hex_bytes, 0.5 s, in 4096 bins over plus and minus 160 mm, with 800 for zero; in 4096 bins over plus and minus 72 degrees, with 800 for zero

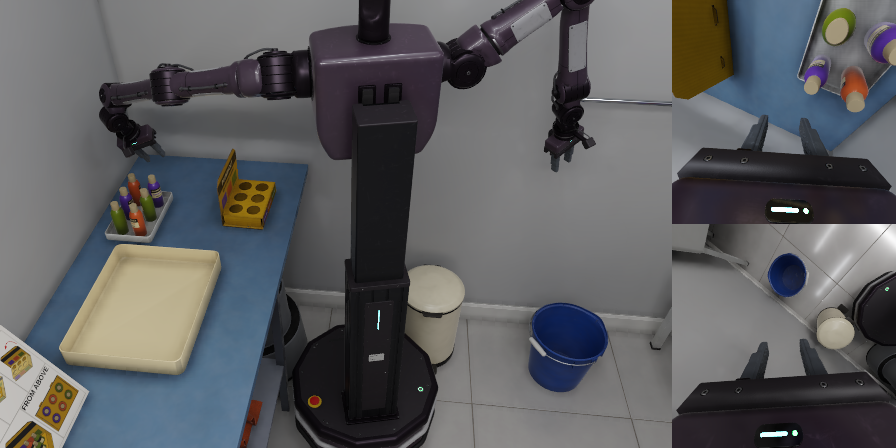R 665 1066 1479, 20 97 17, -79 26 -56, 44. L -593 1125 1614, 31 88 35, -94 34 -2, 44. Base. Camera 2109, 0 66 75, 100 1 0

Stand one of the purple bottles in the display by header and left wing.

8118047FE80080080099D98C91B841646A519F1990800800800
